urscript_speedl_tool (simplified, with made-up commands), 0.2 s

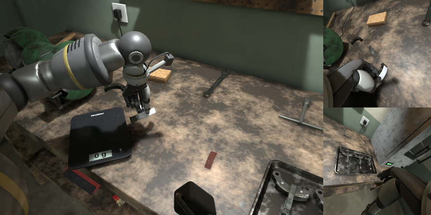R 114 282 36, 0 100 0, 98 0 19, 81, tips 13 -10 103, 18 89 104, 3 90 105, -11 90 102, -24 88 86. L -63 417 492, 21 90 -39, 42 -44 -79, 10, tips 17 -45 98, 18 -69 106, 4 -68 106, -8 -34 55, -18 -33 50. Camera 497, -3 63 78, 100 5 0

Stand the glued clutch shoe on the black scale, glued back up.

right: speedl(in_tool([0.000, 0.000, 0.000, 0.00, 0.00, 0.00]), a=5)
right: rq_move(0)
right: set_thumb([0.000, 0.000, 0.000])
right: set_index([0.000, 0.000, 0.000])
right: set_middle([0.000, 0.000, 0.000])
right: set_ring([0.000, 0.000, 0.000])
right: set_little([0.000, 0.000, 0.000])
left: speedl(in_tool([-0.053, -0.021, -0.018, -0.34, -0.28, 0.49]), a=5)
left: rq_move(255)
left: set_thumb([0.000, 0.000, 0.000])
left: set_index([0.000, 0.000, 0.000])
left: set_middle([0.000, 0.000, 0.000])
left: set_ring([0.000, 0.000, 0.000])
left: set_little([0.000, 0.000, 0.000])
